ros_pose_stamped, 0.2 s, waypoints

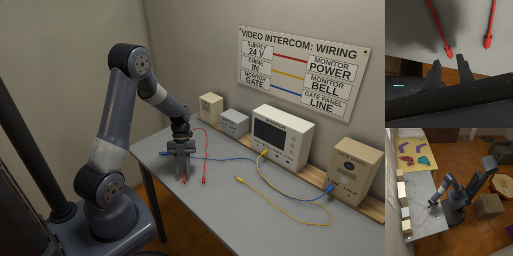R 374 32 47, -32 -35 -88, 73 -68 0, 30. Base. Camera -36 -611 768, 49 66 -56, 77 -64 -8
pose: {position: {x: 0.3744, y: 0.0324, z: 0.0465}, orientation: {x: 0.889, y: 0.388, z: -0.223, w: 0.099}}
gripper: {position: 0.0300}
base: {forward: 0.0000, left: 0.0000, turn_left: 0.000}

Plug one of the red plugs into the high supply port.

pose: {position: {x: 0.3719, y: 0.0293, z: 0.0405}, orientation: {x: 0.889, y: 0.388, z: -0.223, w: 0.099}}
base: {forward: 0.0001, left: 0.0000, turn_left: 0.000}
